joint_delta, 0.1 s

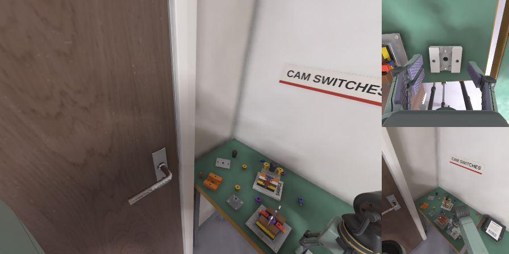R joints 95 93 -77 134 -79 96 -118, 524 -154 47, 0 1 -100, -37 -93 -1, 80. Torso joints 618. Base. Camera 231 48 548, 70 46 -55, 54 -84 0

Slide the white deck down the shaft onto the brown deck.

R501494488503488495501500 B500500500
